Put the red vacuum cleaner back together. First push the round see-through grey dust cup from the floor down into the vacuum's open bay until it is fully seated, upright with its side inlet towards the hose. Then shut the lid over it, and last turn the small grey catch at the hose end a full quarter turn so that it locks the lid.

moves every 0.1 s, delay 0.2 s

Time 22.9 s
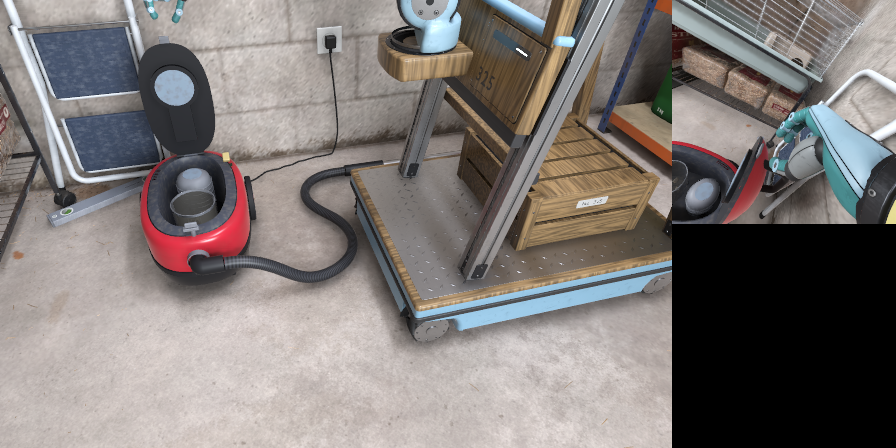C540 R388590563480595475406474479032t515523625i524570625m506570625r490540566l479539560e460493517

R492530518
R496519509
R498509503
hold
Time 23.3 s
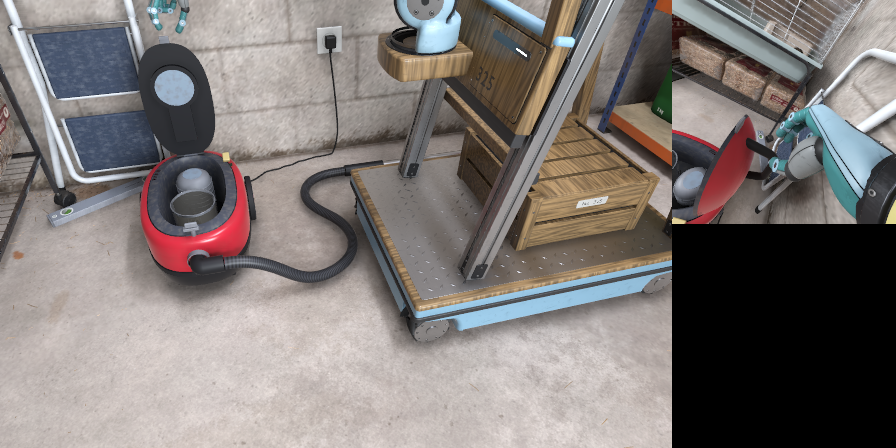C540 R384602573482595474406475478032t515523625i524570625m506570625r490540566l479539560e453505527

hold
hold
R501498500
hold
hold
R501497499
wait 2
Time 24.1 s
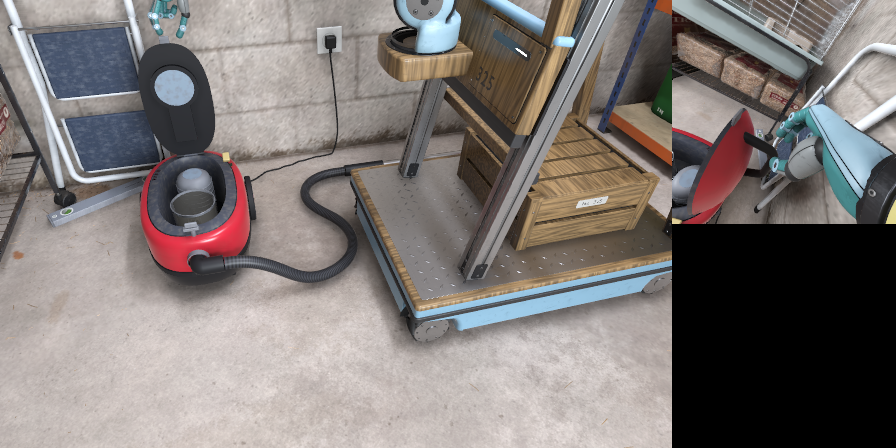C540 R384604574481595474406475478032t515523625i524570625m506570625r490540566l479539560e452507528

hold
R499508497
R497518495
R496527492
R496530492
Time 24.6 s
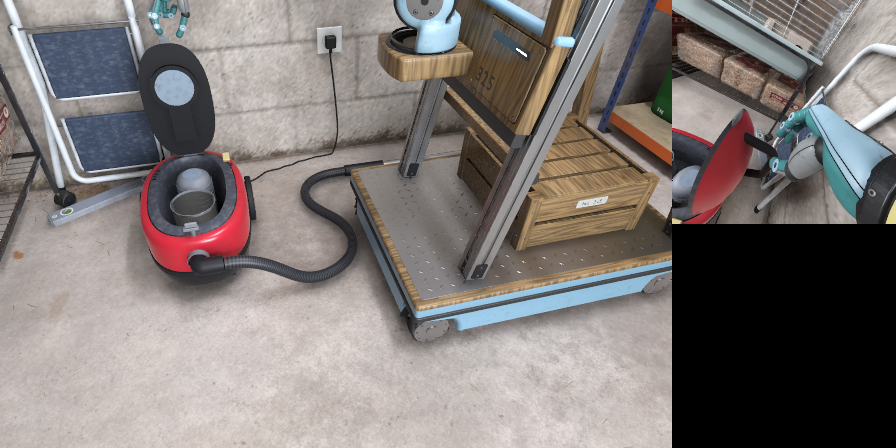C540 R384604574481595474406475478032t515523625i524570625m506570625r490540566l479539560e452507528

R496528492
R497523493
R498515495
hold
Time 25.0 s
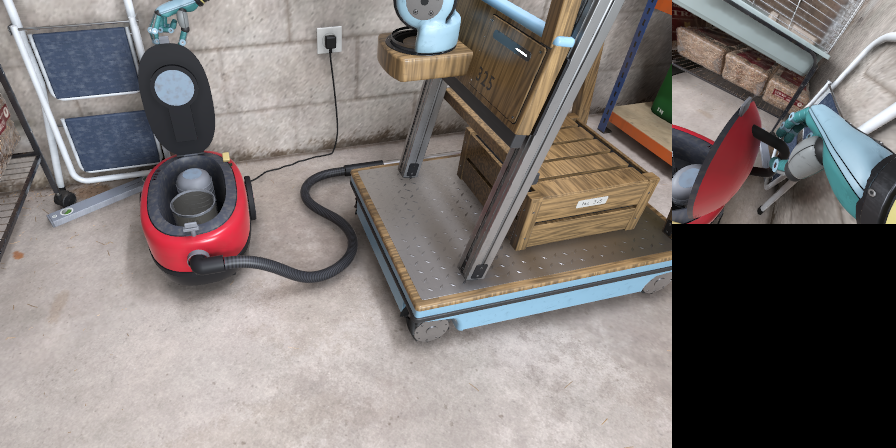C540 R382614572481595474406475478032t515523625i524570625m506570625r490540566l479539560e449513529

hold
Rt500503500i500498500m500498500
Rt500506500i500495500m500495500
Ri500495500m500495500
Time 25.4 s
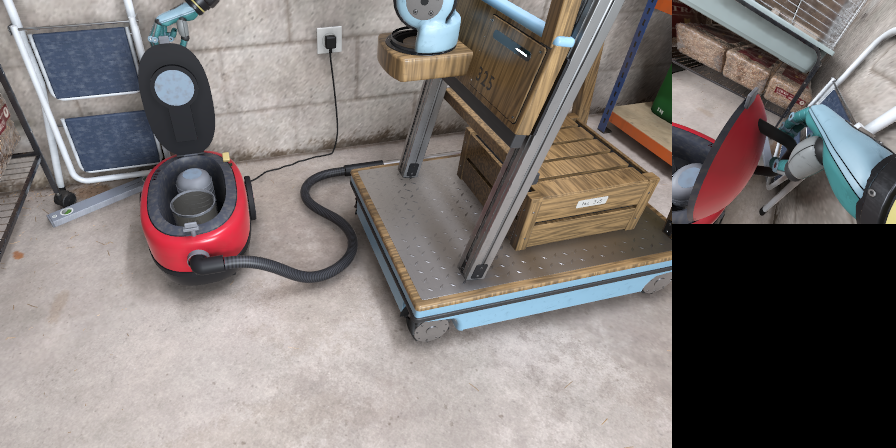C540 R382618571481595474406475478032t515523625i524570625m506570625r490540566l479539560e448515529

Rt500505500i500495500m500495500
Rt500504500i500495500m500495500
Rt500504500i500495500m500495500
Rt500505500i500495500m500494500
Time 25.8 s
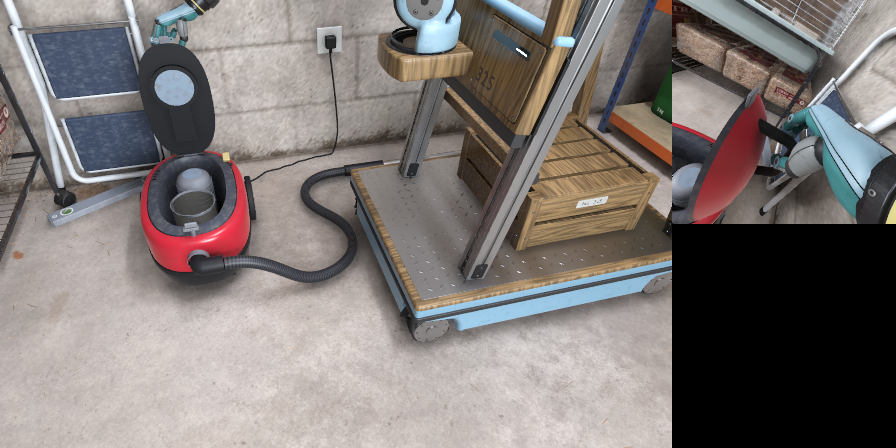C540 R382618570481595474406475478021t515529625i524565625m506565626r490540566l479539560e448515529

Rt500505500i500495500m500495500
Rt500503500i500497500m500499500
Rt500509497i499495498m500496498r500500499l500500499
Rt500501500i500498500m500499500r499500500l501500500
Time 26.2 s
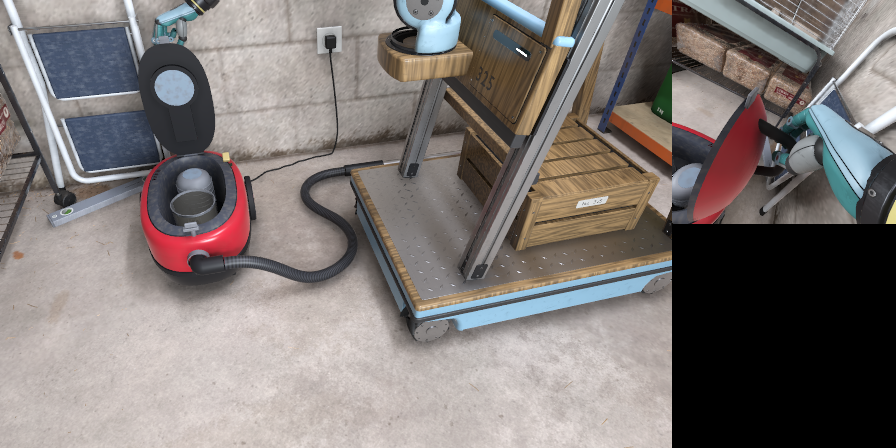C540 R382618570481595474406475478009t515535625i524559626m506558626r490540566l479539560e448515529

Rt500504499i499498500m500497499
Rt501509497i499495499m500495498r500501498l500500498
Rt500499500i500501500m501500500r500501500l500499500
Rr500500501l500500501
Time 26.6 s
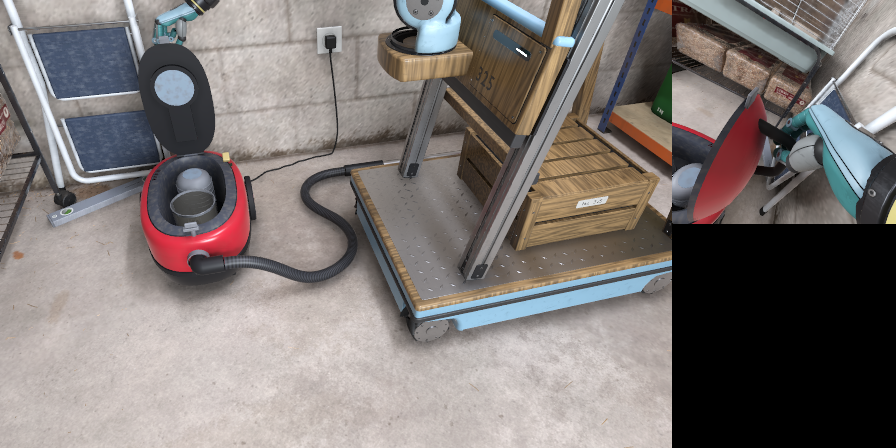C540 R382618570481595474406475478002t515539624i524555625m506556625r490540566l479539560e448515529

Rt499494502m500502501l500500501
Rt500497501
R503497493501500501500
R505494481504501501500i500499500
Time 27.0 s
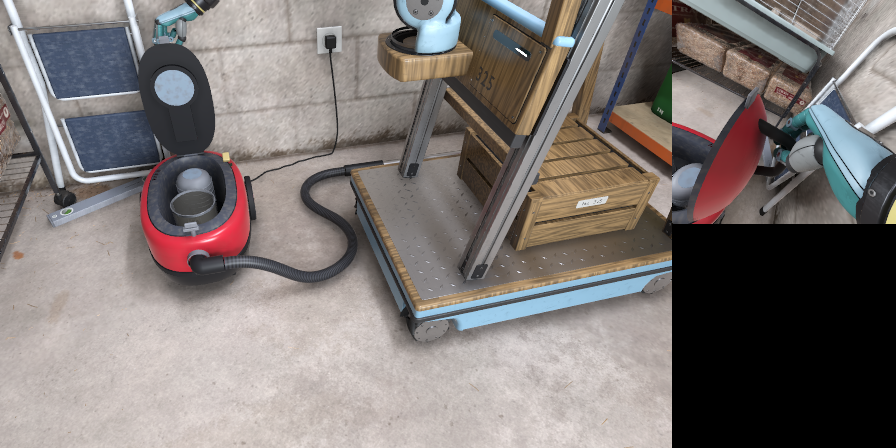C540 R382618570481595474406475478003t515539624i524556625m507556625r490540566l479539560e448515529

R509492465506501502500e503479465
R512491451509501502500
R515493441510501503500
R516497435512501503500
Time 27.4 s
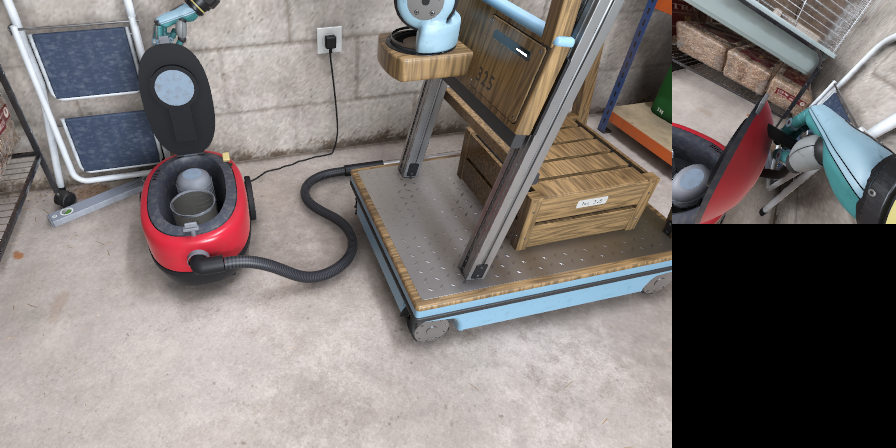C540 R383617566480595477406475478004t515538624i524556625m506556625r490540566l478539560e448512524

R517502432512502503500e512477439
R517507431512502502500e511484436
R518513432512502502500i500501500e509493435
R517518434512501502500e508501434
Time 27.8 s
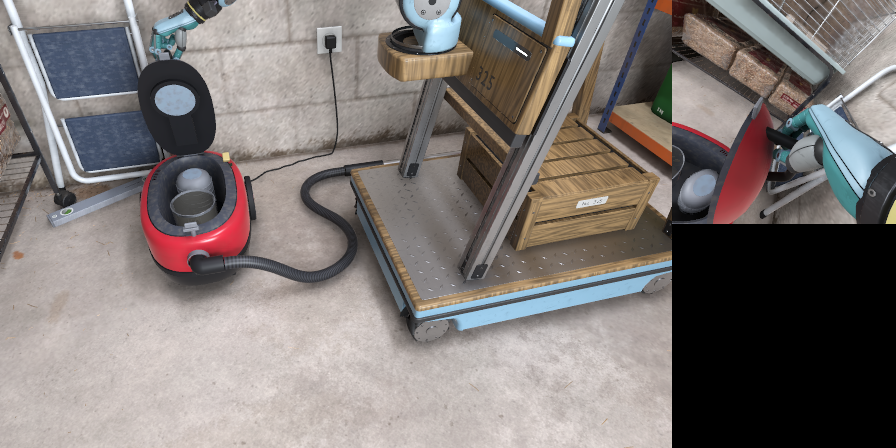C540 R388616546475596489407473476003t515538624i523555625m506556625r490540566l478539560e452502506

R517524436513501502500e506511433
R516530438513501502500e505520430
R515536441512502502500e504530428
R514540444512502503500
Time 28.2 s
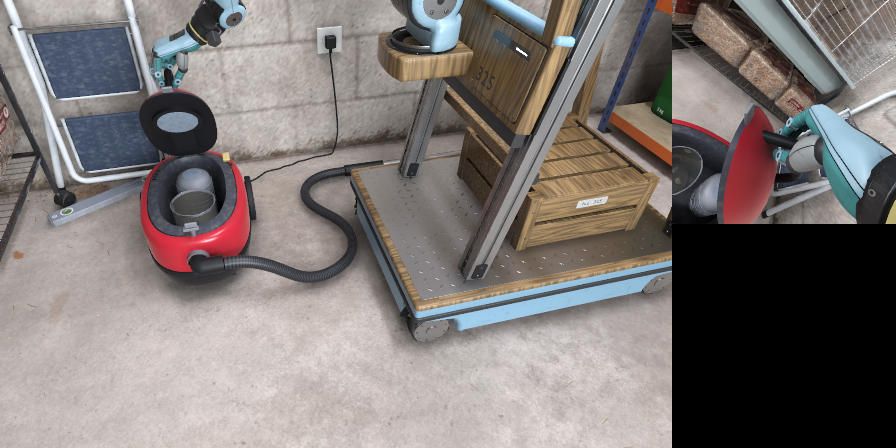C540 R394621525472596503407474474004t515538624i523556625m506556625r490540566l478539560e456501484

R513544447512502503500
R512547450513502503500
R512551455513502503500
R511553459513501502500
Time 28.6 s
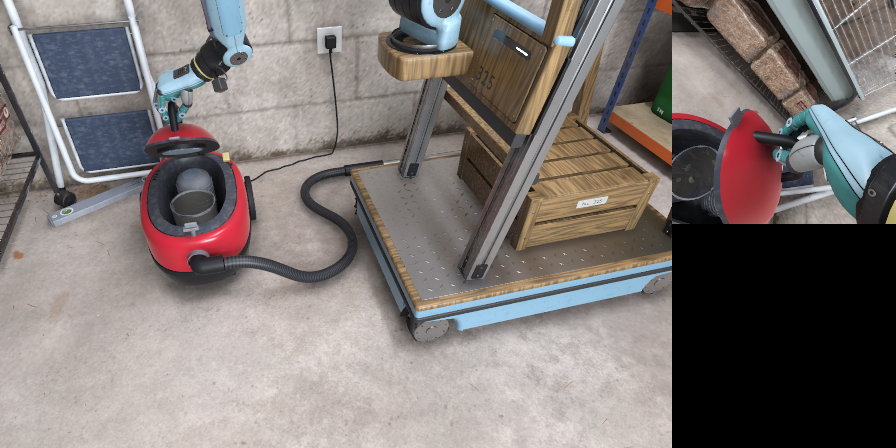C540 R399634506470594517407475472004t515538624i523556625m506556625r490540566l478539560e458512460

R509552466512501502500e521564441
R507548471510501502500e521560451
R506541479508501502500m500499499
R504532485507501502500m500498499
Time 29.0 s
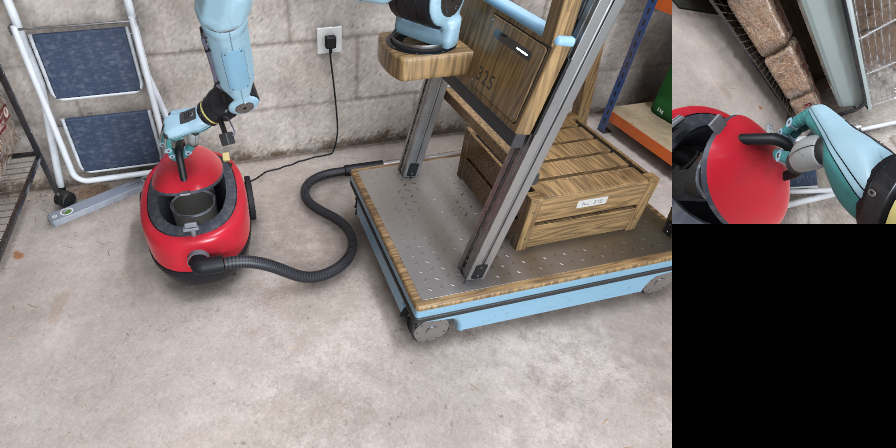C540 R402651493468590530407477470004t515537624i523556625m506557626r490540566l478539560e464532439

R503526489505501502500
R502522491505501501500
R502517494
hold
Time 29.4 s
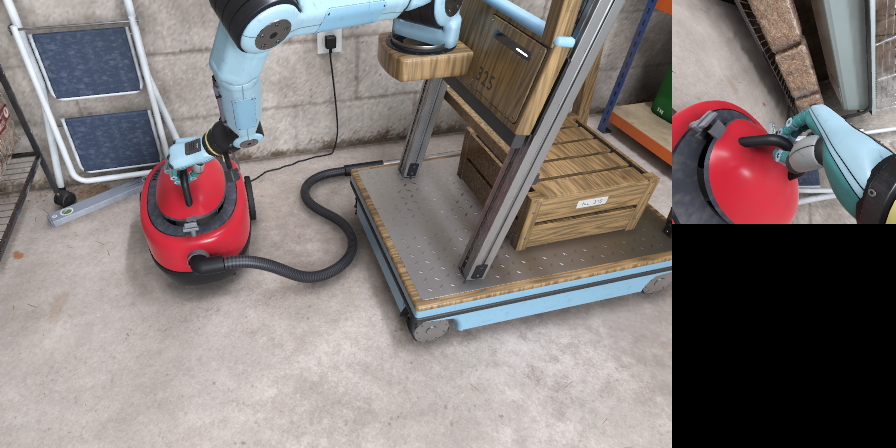C540 R404664487466586538408477469005t515537624i523556625m506557625r490540566l478539560e469547429

hold
Rm500501500
hold
R500499500
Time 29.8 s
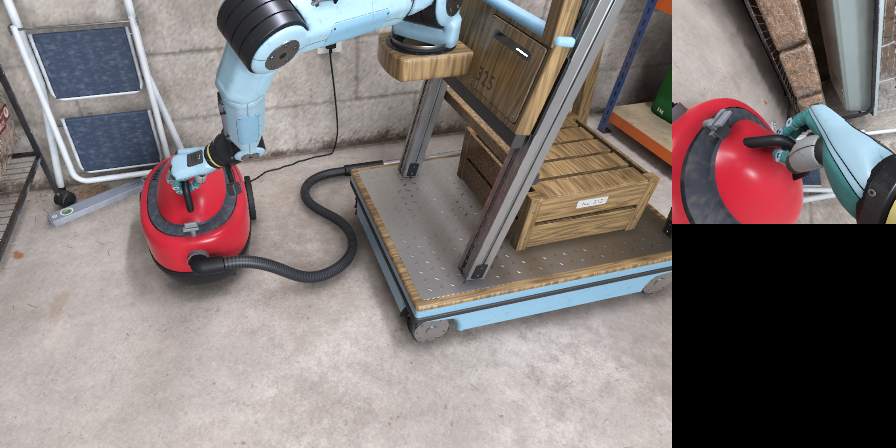C540 R404668486466585541407478470004t515537624i523556625m506555625r490540566l478539560e471552426

hold
hold
R500499500
R499500500
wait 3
Rt500498500i500502500m500503500
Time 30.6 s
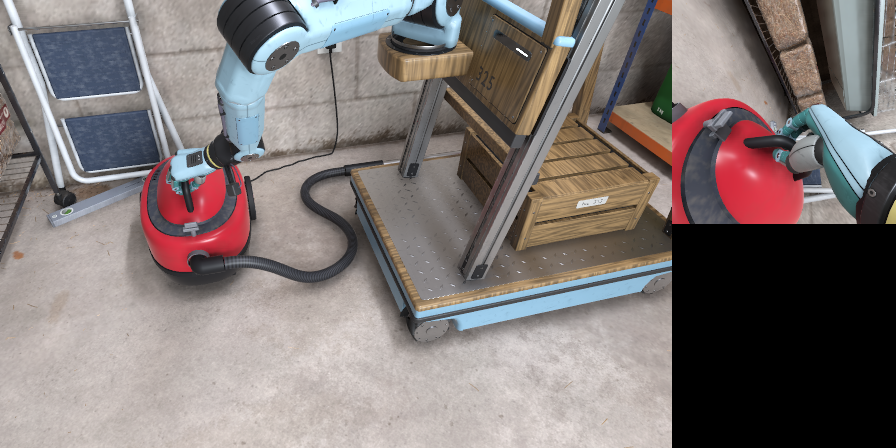C540 R404668486466585541407478469004t515537624i523556625m506556625r490540566l478539560e471553426

Rt500494500i500506500m500506500
Rt500491500i500509500m500509500
Rt500492500i500508500
hold
hold
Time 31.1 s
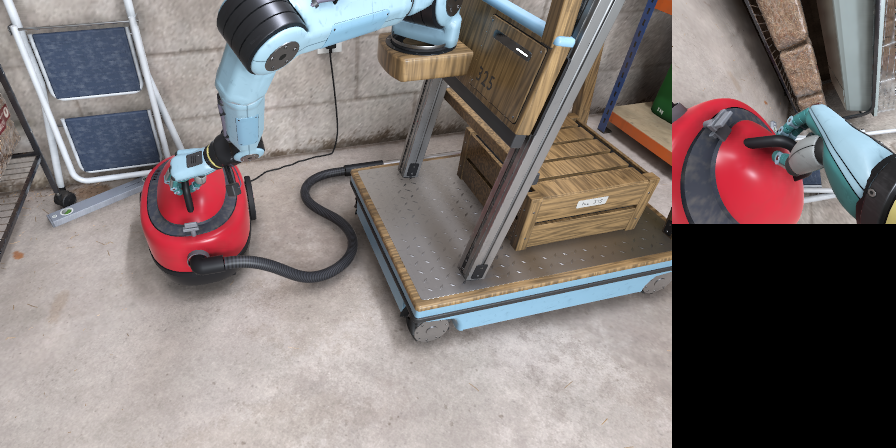C540 R404668486466585541407478470015t515532624i523562625m506562625r490540566l478539560e471553426

R501497500t500499500i500501500m500502500
R504488495500499500500t500496500i500504500m500505500
R506479490499497501500t500496500
R507475489497491501500
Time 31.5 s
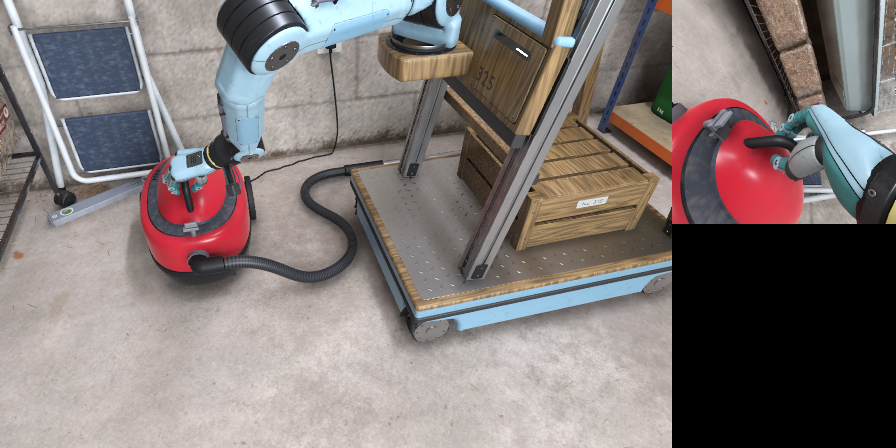C540 R404668486466585541407478470024t515528624i523566625m506566625r490540566l478539560e471553426

R507478491495485501500
R507482492494481500500
R507484492492478499500
R506486490492477498500
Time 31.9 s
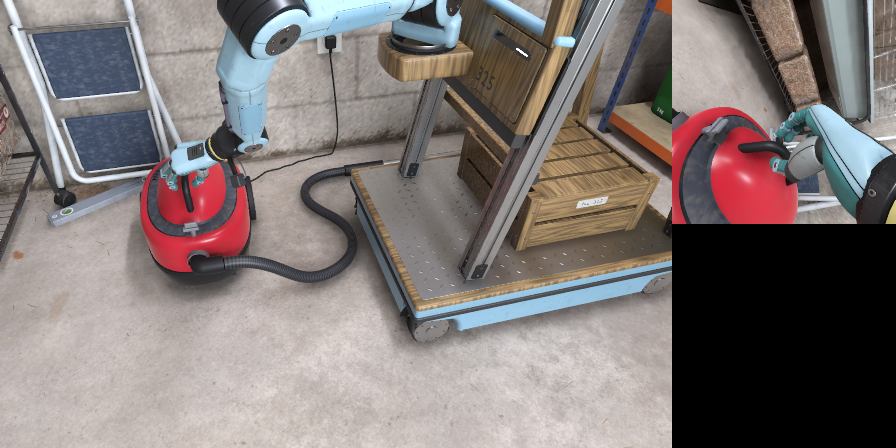C540 R406662483462585536410476463032t515524624i524570625m506570625r490540566l478539560e472546427

R506488489492477497500t500502500i500499500m500499500
R506491487493476496500t500505500i500496500m500496500
R505494486493476495500e487500514
R504497484494476494500t500504500i500496500m500496500
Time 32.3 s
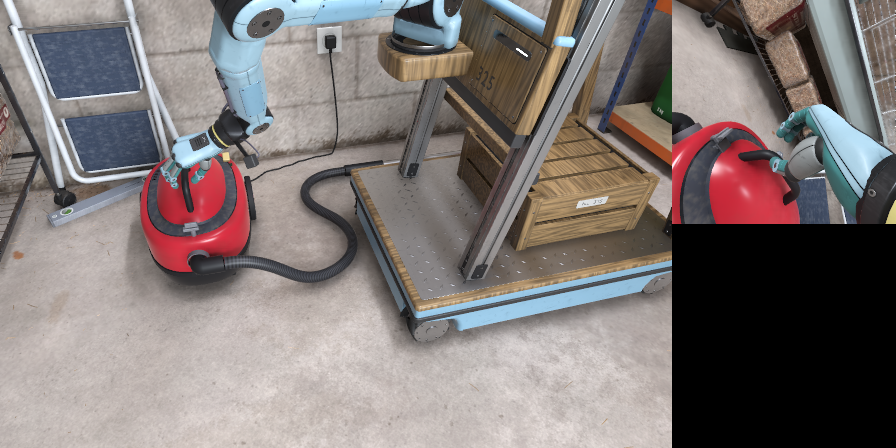C540 R408657479457588519422474443032t515524624i523570625m506570625r490540566l478539560e466542433

R504500484495477493500i500499500m500499500
R503502483497477491500t501512496i499494498m500494498r500500498l501500498
R502503484499477490500t499500500i500499500m500498500r500500499l501500500
R502506484501478489500t500506498i500497499m500497499l501500499
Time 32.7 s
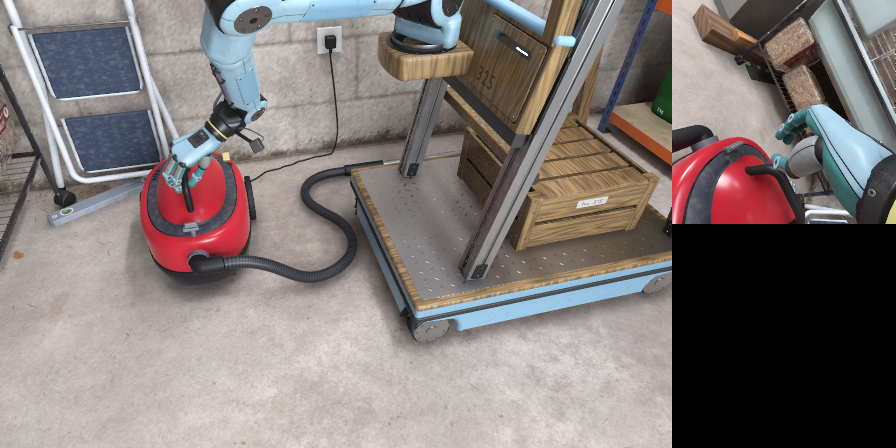C540 R409656473460592502438474426022t515529624i523566625m506566625r490540566l478539560e462543437

R501508485503478489500t499494502i501503501m500502501r500500501l500500501
R501510487504479489500t500500501i500501500m500499500e498511500
R500512490506479489500t501506498i500497499m500496499r500501498l500501499e499514498
R500514492508479489500t500497501i500500501m500501501r500500501l500500501e501516495
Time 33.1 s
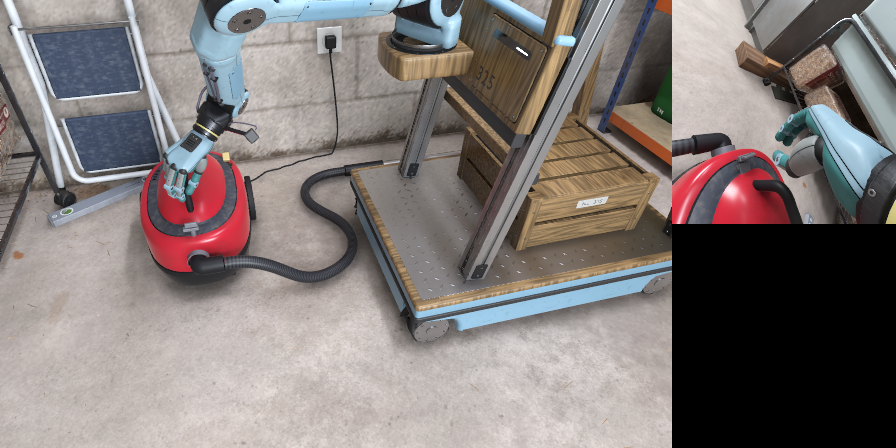C540 R411659467472596493456481412014t515534623i523563624m506563624r490540565l479539559e460543439

R499514494509480490500r500500501l500500501
R499516496510480490500i500502501
R498516498511481491500
R499515500511482492500
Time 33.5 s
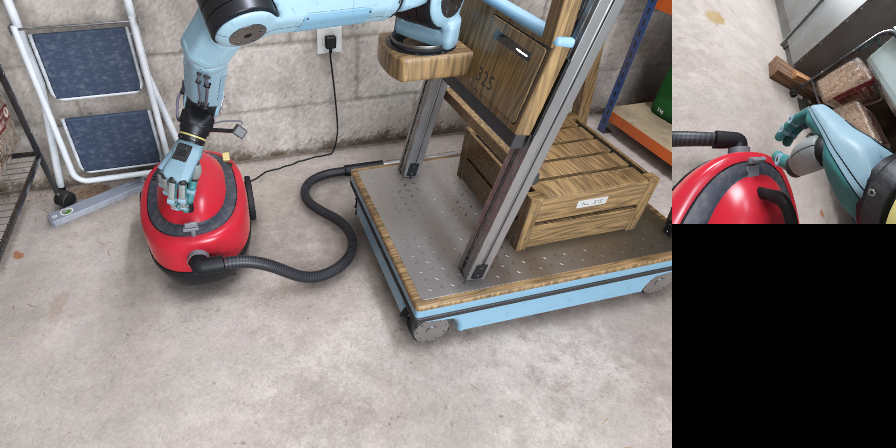C540 R411664464485599496477493403017t515532624i524564625m506563625r490540566l478539560e460548438

R499513501511484493500
R499513502510486495500
R499512502508489496500
R499509502
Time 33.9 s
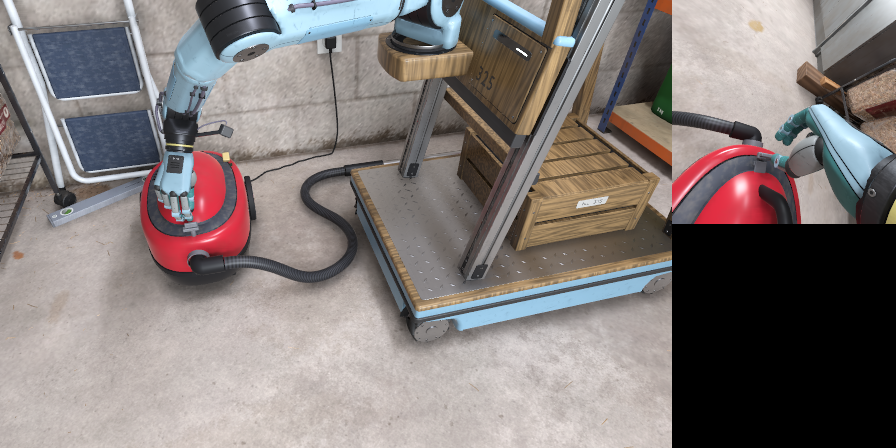C540 R411669464494600507498507400020t515529625i524564625m506564625r490540566l478539560e461554437

hold
hold
hold
hold
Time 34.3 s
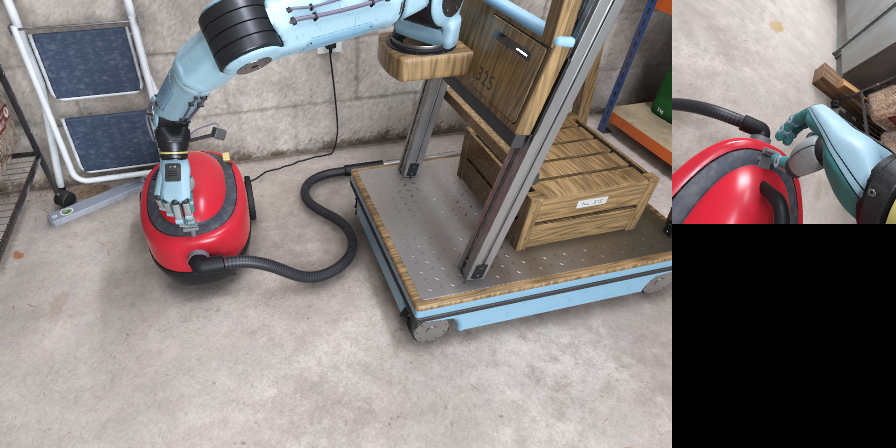C540 R411672465497599513508514401020t515529625i524564625m506564625r490540566l478539560e461558436

R501500501496500500500
R500502502492500500500e491505511
R500504504489500500500
R500505504490500500500
R500506503497500500500
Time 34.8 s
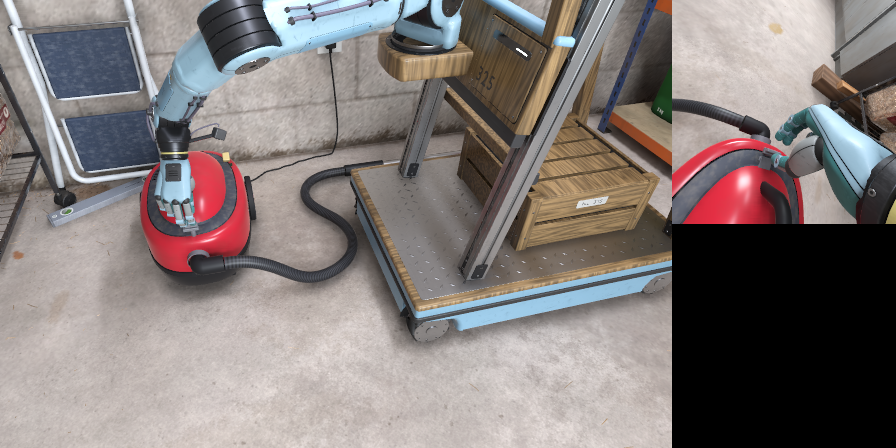C540 R411673465497599510508510401020t515529625i524564625m506564625r490540566l478539560e460559437

R500506501504500500500
R500506499509500500500
R500506499510500500500
R500510499
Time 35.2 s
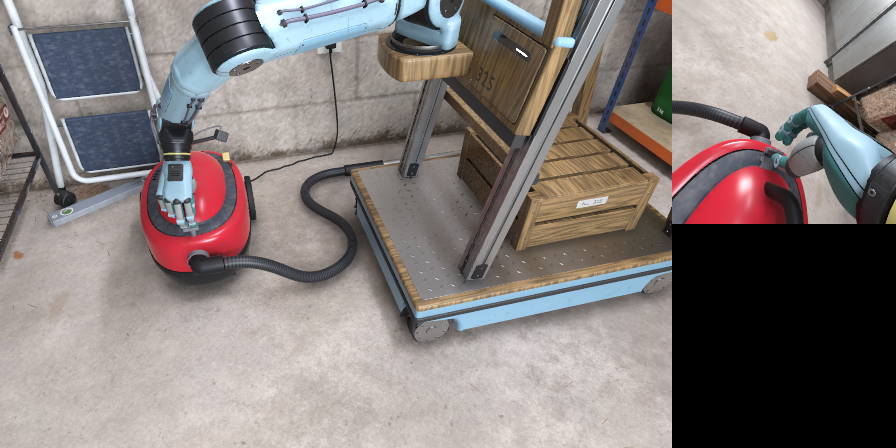C540 R411675466497600505508505400020t515529625i524564625m506564625r490540566l478539560e457561440

R500513500
R500511501
hold
hold
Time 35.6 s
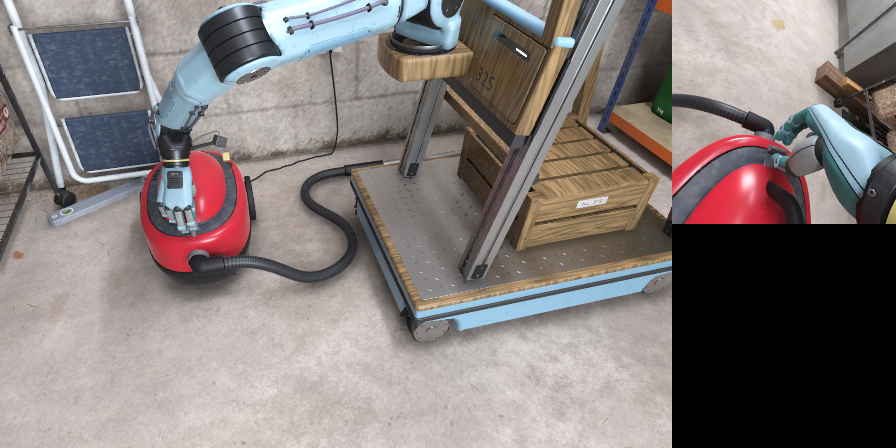C540 R410679466497599513508513401020t515529625i524564625m506564625r490540566l478539560e460563438

Rt500504500i500498500m500498500
Rt500507500i500495500m500495500
Rm500495500
Rt500506500i500495500m500495500
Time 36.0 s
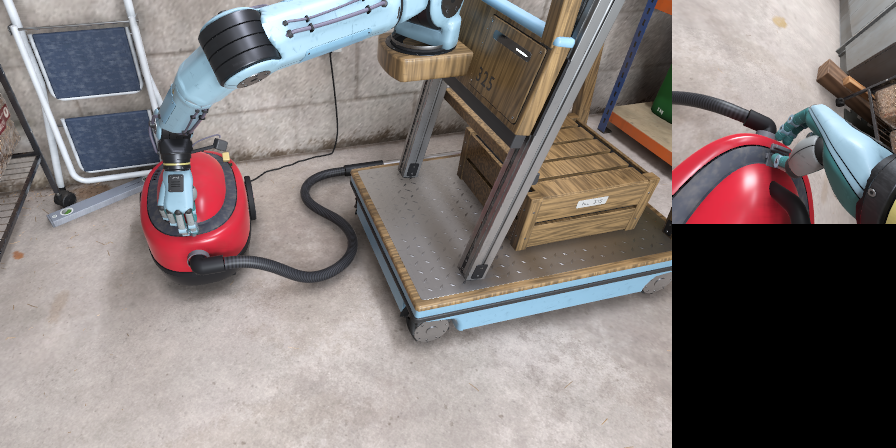C540 R410680466497599513508514401020t515530625i524564625m506564625r490540566l478539560e460564438

Rt500505500i500495500m500495500
R500499500t500502500i500495500m500499500
Rt500500499i500494500m500500499
Rt500503499i500497500m500498499
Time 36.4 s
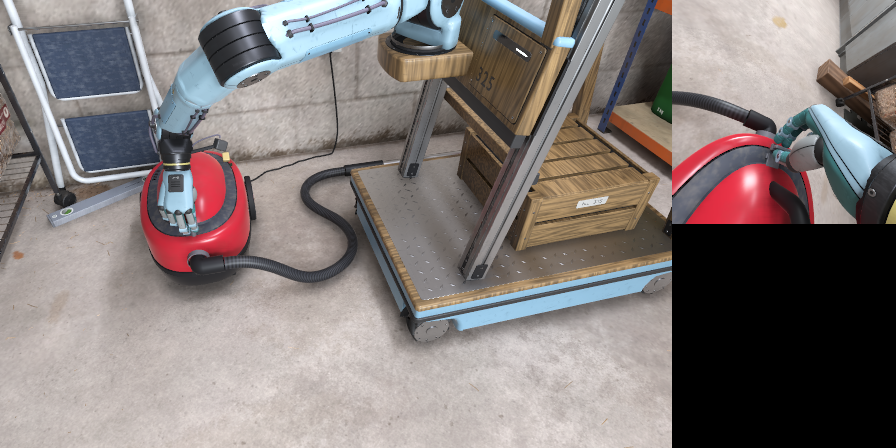C540 R410680466497599513508513401007t515536625i524558626m506559626r490540566l478539560e460564438

Rt502520493i498493497m499490496r500500498l501500498
Rt501514496i499496498m499493498r500500497l501500497
Ri499497498m500495498
Rm500495498r500501498
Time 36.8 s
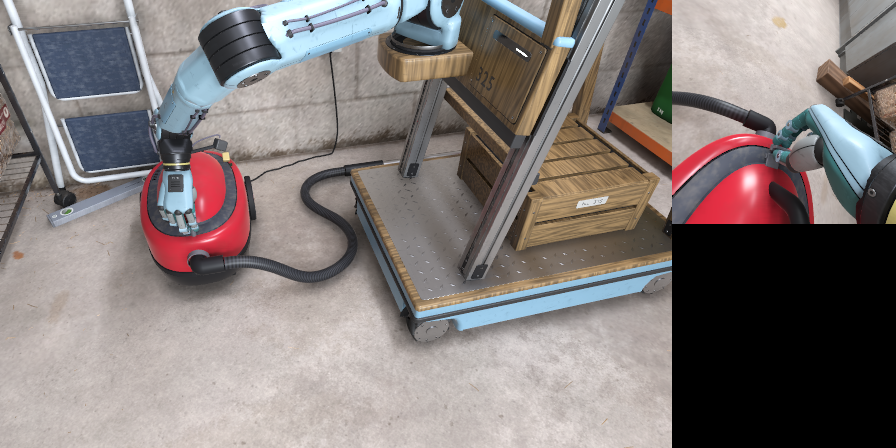C540 R410680466497599513508513401004t515537625i524554626m506558625r490540566l478539560e460564438

Rt501514496i499496498m500494498r500501498l500501499
Rt501515495
hold
R501500500t502517494i499495498m499493497r500500499l500500499
hold
R501500500501504501500t502519493i499494498m499492496
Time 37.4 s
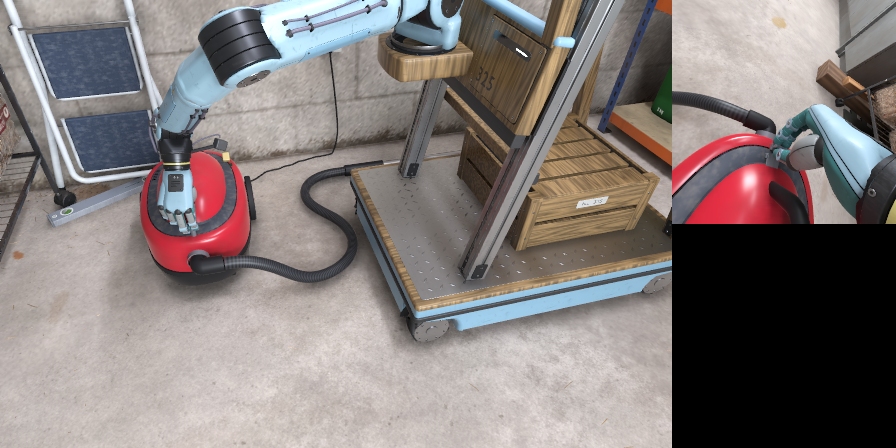C540 R410680466497599513508513401003t515538625i523554625m507558625r490541562l479540556e459564438

R501500500500513502500
R501500499500522503500t502521492i498493497m500491496r500500499e505493494
R501500499499529504500t502522491m500490496l500500499
R500500499499533505500t502523490
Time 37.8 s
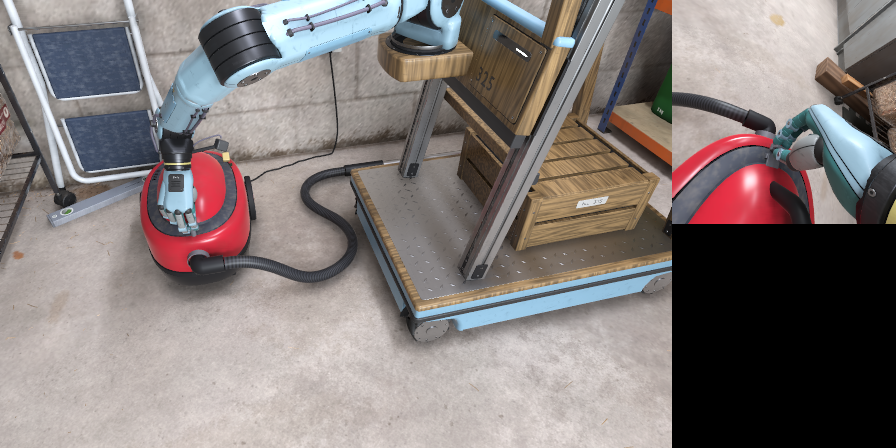C540 R410680466497599513503513401002t515538625i523553624m506557625r490541561l478540556e460564437

R500500499499537505500t503525490i499493498r500501499e510487488
R500500499500541506500t503525489i499493497m499489495
R500500499499543506500t503526488i499492497
R500500500499545506500t503528488m498488494r500500499l501501499e517488482
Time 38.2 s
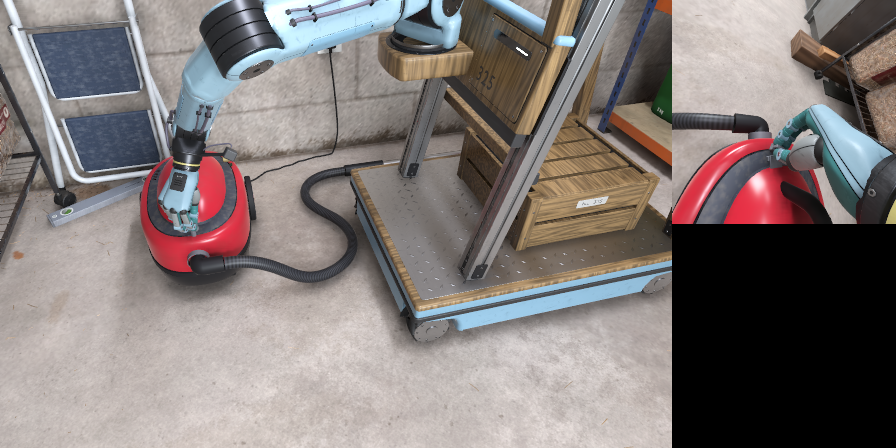C540 R410680466497599513469511406001t515538625i523552624m507557625r490541560l478540555e462559435

R500500500499547506500t504529487
R500500500499548507500
R501500500499549507500t504531486i498492497m499487493e526494475
R501500500499548507500t504532485i498491496r500500499
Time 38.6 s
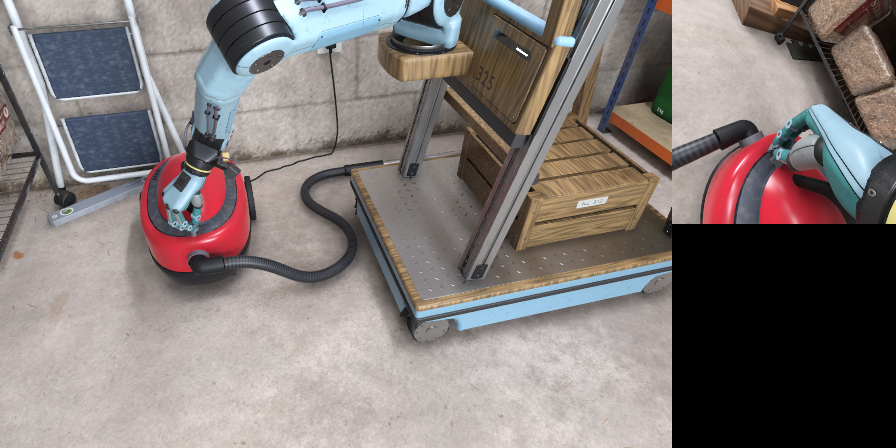C540 R410680466497599513427506432001t514538625i523552624m506556626r490542559l479541554e466555430

R501500499499547506500t504533484m499487493l500500499
R501500499499546506500t504534483i497489495m499486492
R501500500499545506500
R501501500499543506500t507535482m498482490r499501499
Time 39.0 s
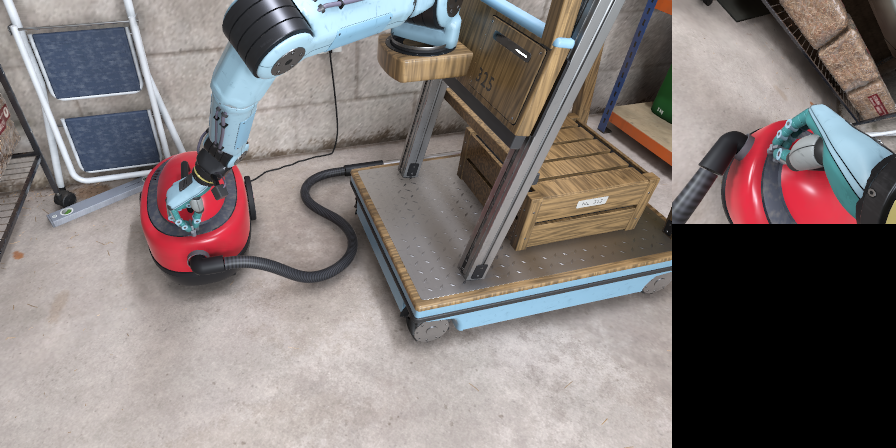C540 R410680466496599513402499480001t514539625i524552624m507557626r490542559l479541553e475553423

R501501500499540505500t509536481m496480489
R501501499499536504500t510537480m495478488
R501500499499533504500t512537480m494476487l500500499
R502500499499525503500t515537480m493474485r500500499
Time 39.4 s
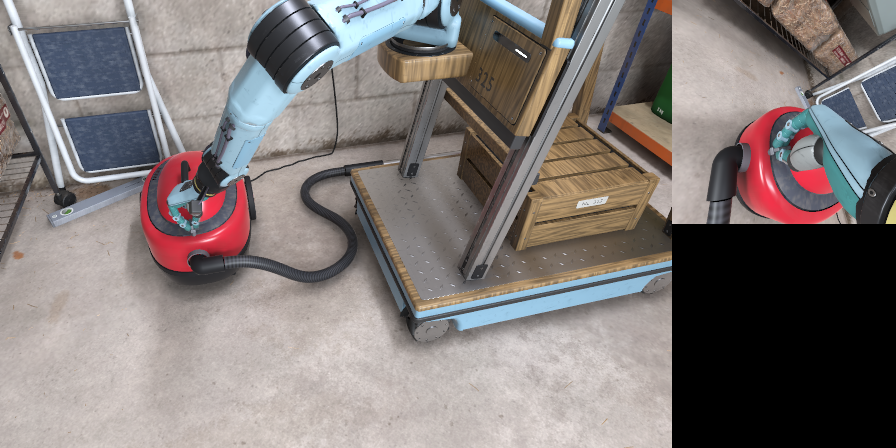C540 R410680466496599513404492527000t510540624i523549623m511560626r490542558l478541553e484556416

R502499500499516501500t517537479m495472484l500501499
Rt519537478m496470482
Rt520538478i498494497m495469482r500501499
Rt521538477m495471484
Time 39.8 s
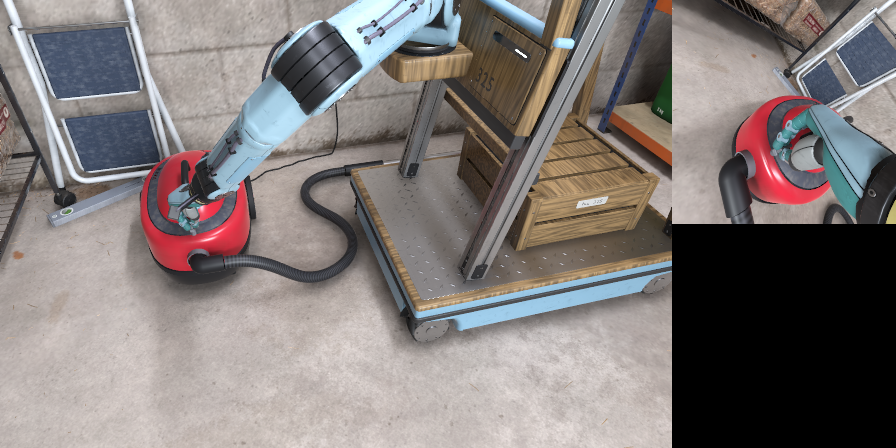C540 R409680465495599513417489554000t506542623i522547622m509563627r490542557l478541552e492562412

Rt522539476i498493497m495470483
R503500501500500499500t518531484i499495497m496477488
R502500502501494498500t506511497i500498499m498492497
R502500502501486496500t500499500i501500500m501500500
R502499503502474494500i500501500m502500500e476480515
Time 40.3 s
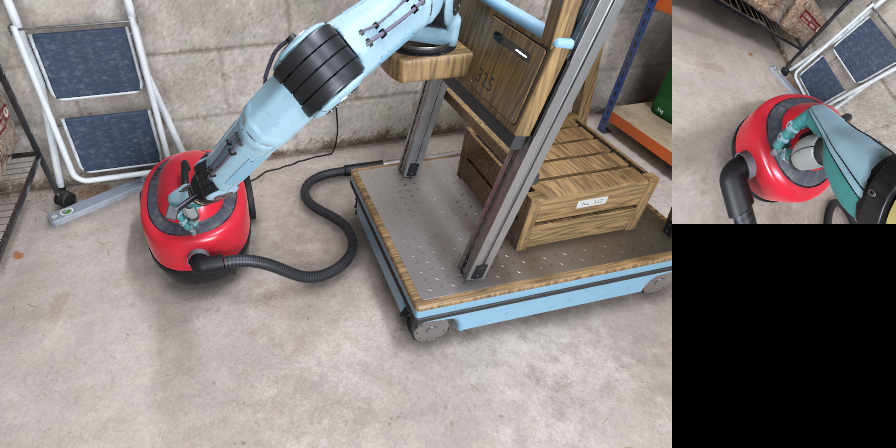C540 R409680465495599513418489556000t505543622i521547623m509564628r490543557l478542551e492562411

R502499502502464493500t501499500i500501500m501501500
R502498501501463494500t501499500i500501500m500502500
R502497500500467495500t501498500i500502500m500504500
R502493500500473496500t504492500i500507500m499504499r500498502l500499502e480487516
